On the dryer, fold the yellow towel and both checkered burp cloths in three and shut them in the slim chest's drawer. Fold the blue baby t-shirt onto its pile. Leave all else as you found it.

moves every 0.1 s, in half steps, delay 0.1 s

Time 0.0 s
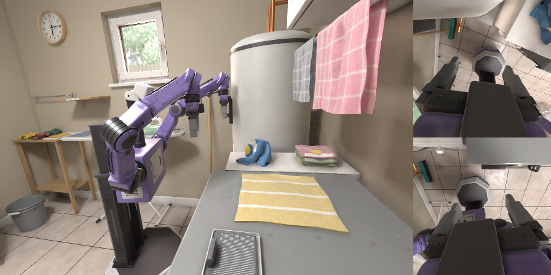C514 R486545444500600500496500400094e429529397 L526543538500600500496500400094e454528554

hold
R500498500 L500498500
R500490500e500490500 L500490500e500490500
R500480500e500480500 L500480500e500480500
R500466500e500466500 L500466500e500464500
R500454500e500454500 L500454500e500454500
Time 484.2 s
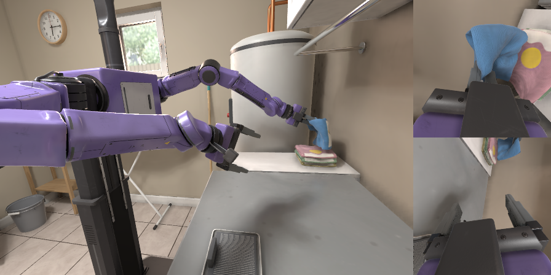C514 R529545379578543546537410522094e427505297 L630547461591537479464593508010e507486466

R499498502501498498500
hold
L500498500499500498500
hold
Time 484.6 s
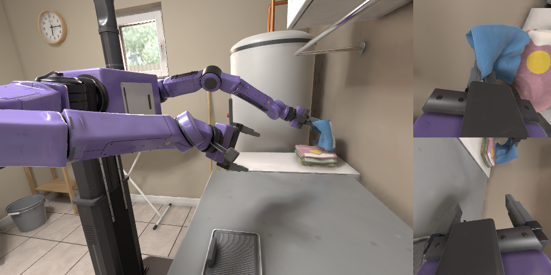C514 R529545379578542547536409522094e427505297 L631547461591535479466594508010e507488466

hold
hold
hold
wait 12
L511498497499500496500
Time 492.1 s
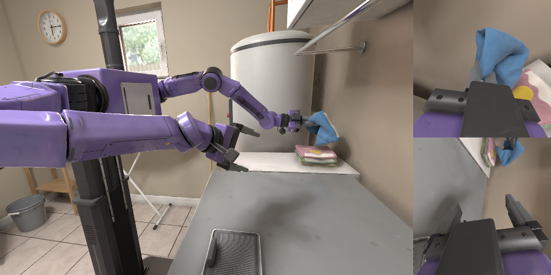C514 R529545379578542547536409522094e427505297 L627543462597505477481572433010e508488469

L499490502454498508500
L499494502463498506500
L499496502476498503500
L500496500485500502500
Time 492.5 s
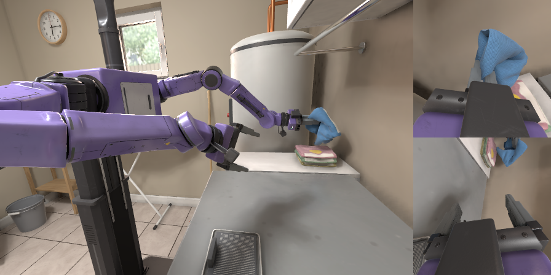C514 R529545379578542547536409522094e427505297 L627542462597504477479557420010e508487471

hold
hold
hold
L500500500500500500500
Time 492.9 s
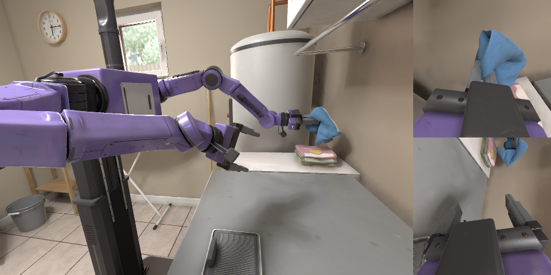C514 R529545379578542547536409522094e427505297 L627541462597503477479553418010e508487472

hold
hold
hold
hold
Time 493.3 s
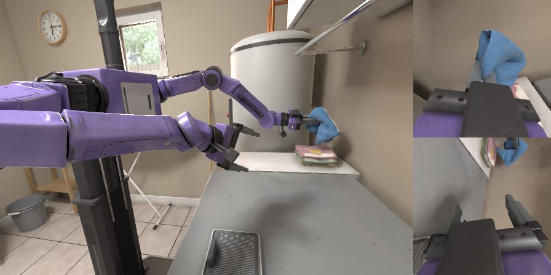C514 R529545379578542547536409522094e427505297 L628541462597503477479553418010e508487472

hold
hold
hold
hold
hold
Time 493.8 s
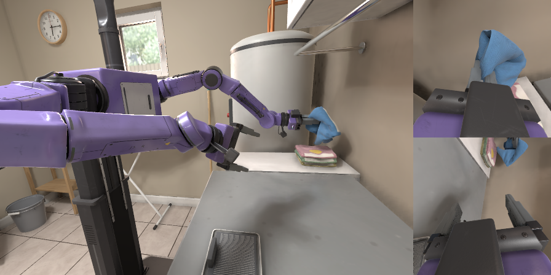C514 R529545379578542547536409522094e427505297 L627541462597503477479553418010e508487472

hold
L500498500506500500500
L502500499513500498500
L507500498524500495500
L511502497533502493500
L513502498540502491500
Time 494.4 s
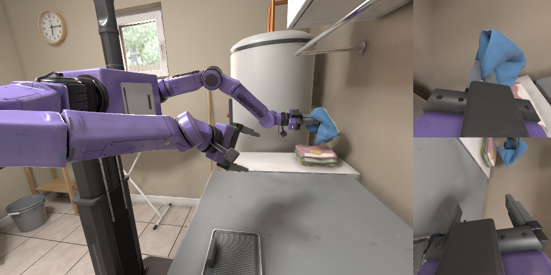C514 R529545379578542547536409522094e427505297 L628541462597504477480559422010e508488471

L515504498545502490500
L518504497545502490500
L518504497545502490500
L518506497545502490500
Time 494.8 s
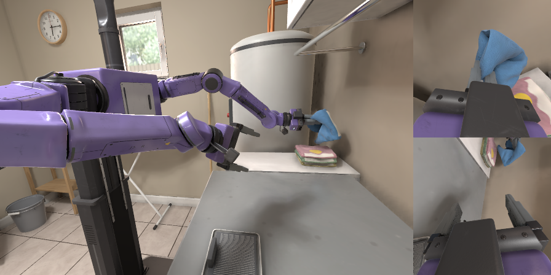C514 R529545379578542547536409522094e427505297 L630542462597504477482576438010e509492469

L520506497545502490500
L520508495546502491500
L522508496546502492500
L523510494546502492500
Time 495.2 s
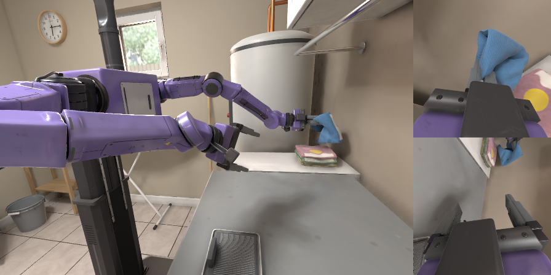C514 R529545379578542547536409522094e427505297 L633543461597505477485589457010e509497469

L524512495546502492500
L526514495546502492500
L529516494544502492500
L526516495539502495500
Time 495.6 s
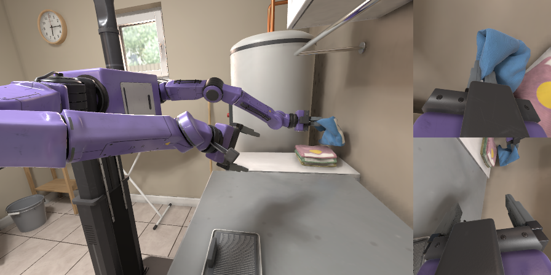C514 R529545379578542547536409522094e427505297 L638545460597507477488598483010e509504471

L520512495531502494500
L511508497520502497500
hold
hold
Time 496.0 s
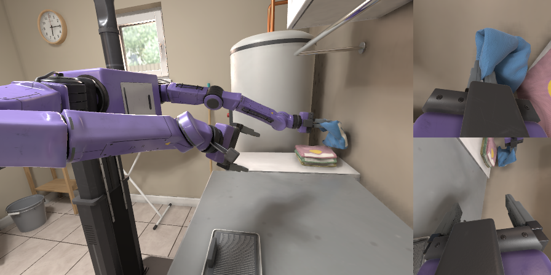C514 R529545379578542547536409522094e427505297 L641547460597509478490599496010e509511475

L500498500502500499500
hold
hold
hold
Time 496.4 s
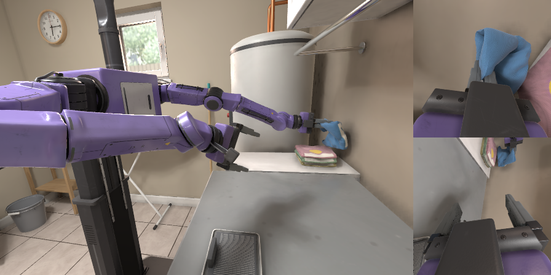C514 R529545379578542547536409522094e427505297 L641547460597509478490599497010e509511475

hold
hold
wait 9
L500508500
L498516501
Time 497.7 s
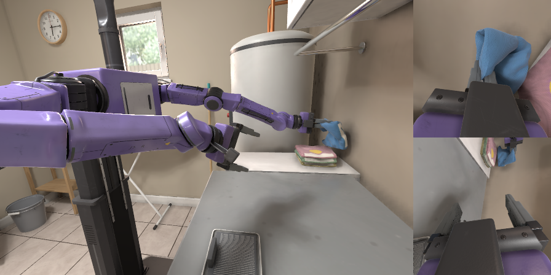C514 R529545379578542547536409522094e427505297 L641547460597508478491600497010e509511475

L495524503
L491526504502500501500
L480522503
L472514504504502501500
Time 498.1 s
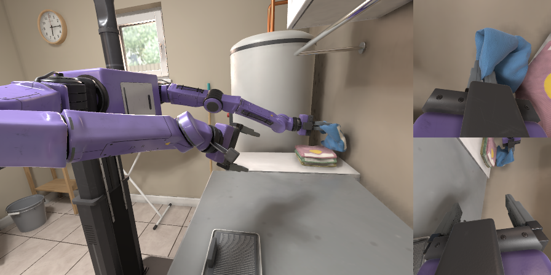C514 R529545379578542547536409522094e427505297 L640551460597509478490599497010e509513475

L461508505504502501500
L456506508505500504500
L454506509505500504500
L455508510505500506500
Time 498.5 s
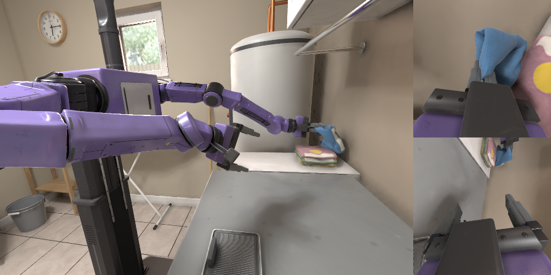C514 R529545379578542547536409522094e427505297 L634552461597510477489599499010e508503467

L457510511505500506500
L460512509505500506500
L460514507505500506500
L462516508505500504500
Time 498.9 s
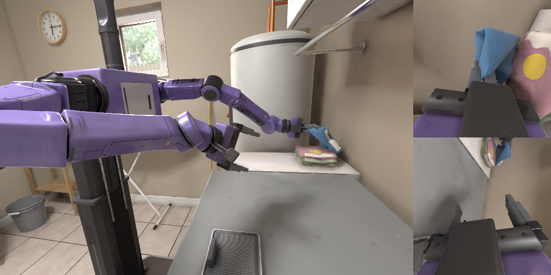C514 R529545379578542547536409522094e427505297 L627554462597514478486599501010e507498462

L462520508505500504500
L464522508505500504500e496482491
L469522506e499480502
L476518505503500503500
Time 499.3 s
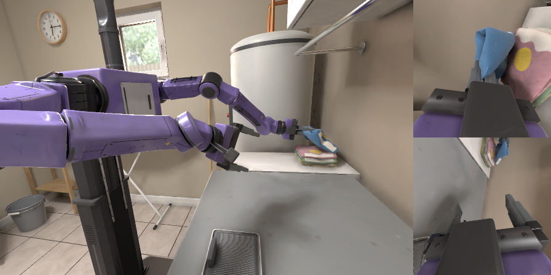C514 R529545379578542547536409522094e427505297 L621557463596516478484599504010e506495460

L484512504
hold
hold
hold
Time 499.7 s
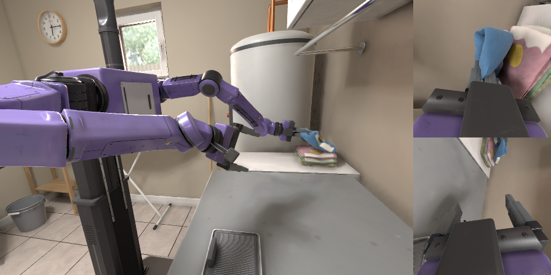C514 R529545379578542547536409522094e427505297 L620558464596517478484599504010e506494461

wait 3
L496504501499502502500
L491510502501502504500
L486520504500500506500
L482526505502500507500e502494507
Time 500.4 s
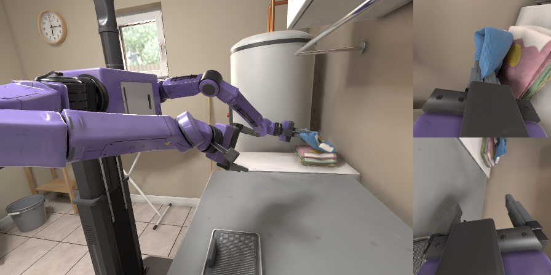C514 R529545379578542547536409522094e427505297 L619559464596518478482598504010e506493461

L484532504502500509500e504494514
L487536502504500509500e507494521
L491540504503500511500e507502519
L493542502502500513500e506508514
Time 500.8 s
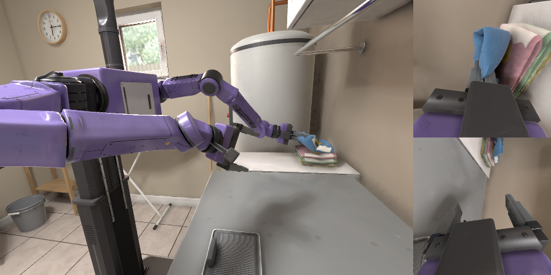C514 R529545379578542547536409522094e427505297 L617565465595524478477597506010e507493463

L498542501502500513500
L502540501503500511500
L504534499504500509500
L507528498
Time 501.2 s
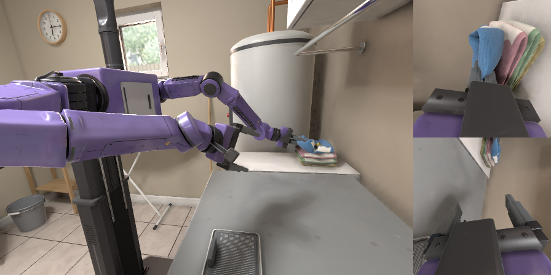C514 R529545379578542547536409522094e427505297 L617571465593529478472596507010e507496464

hold
L502510499501500502500
hold
hold
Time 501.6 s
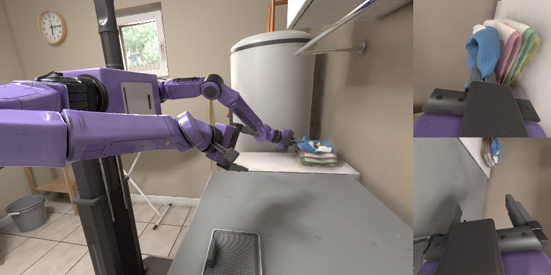C514 R529545379578542547536409522094e427505297 L617573464593530479470595507010e508497465

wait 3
L502498501500500500508
L504494499500500500518
L504492499
L506496500499500502508
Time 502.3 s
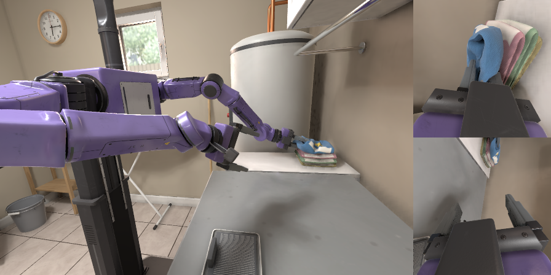C514 R529545379578542547536409522094e427505297 L618572464593530479471595507028e508497465

L506494500
L506496500
L504496499
hold
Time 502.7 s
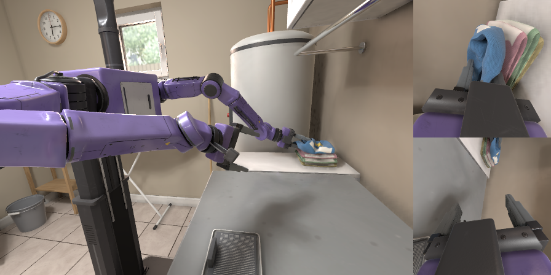C514 R529545379578542547536409522094e427505297 L618571464593531478470595507036e508496465

hold
hold
L496500501
L487500502
L476502505
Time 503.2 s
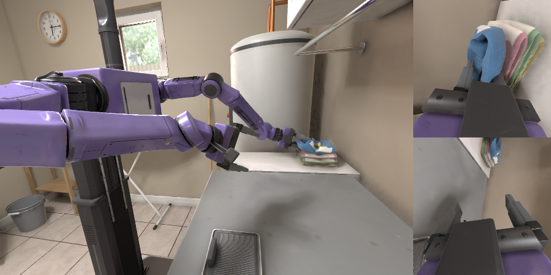C514 R529545379578542547536409522094e427505297 L618570464593531478470595507035e508495465

L464502508
L455502510
L450502513
L446500515501500502500e493466490
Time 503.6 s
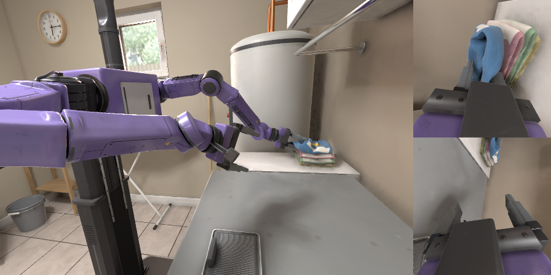C514 R529545379578542547536409522094e427505297 L612571465593530478470595507035e506492462

L443500517501500504504e494456500
L441496516502496507500e491446502
L441492516503492511511e488436505
L444478515505486518500e480422498
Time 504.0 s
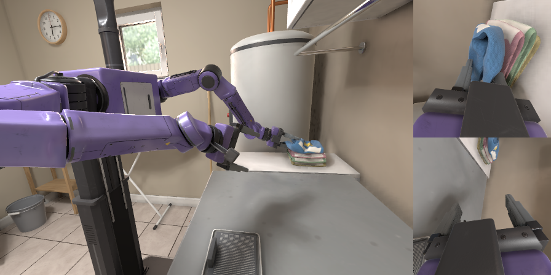C514 R529545379578542547536409522094e427505297 L603570468592534481467594507048e505485462

L448466514505480524507e471408500
L462454510504476528500
L474450505502474530507
L489450503502472530500
